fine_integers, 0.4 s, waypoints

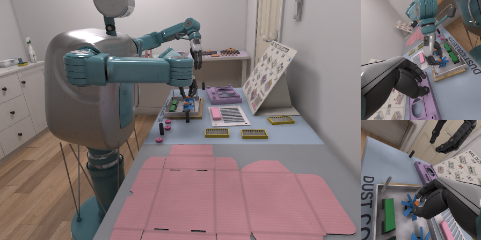R 392 189 57, 0 0 -100, 71 71 0, 23, tips 15 27 124, 24 66 125, 6 66 125. L 431 335 167, 0 0 -100, -34 94 0, 22, tips 15 -28 125, 24 -66 126, 7 -66 125. Base. Camera 513 -970 418, -13 91 -39, 99 11 -6
39205,18941,5733,-12030,-28993,63,2347,1505,2743,12415,2379,6594,12530,590,6586,12515,43124,33461,16742,-5382,30907,-33,2246,1468,-2807,12463,2367,-6555,12558,670,-6551,12535,0,0,0

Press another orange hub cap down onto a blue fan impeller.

39230,18956,5261,-12031,-29001,42,1812,1505,3043,12415,2379,6194,12530,690,6236,12515,43120,33461,16745,-5382,30907,-33,2289,1466,-2819,12463,2365,-6562,12557,667,-6558,12532,-3,-11,1
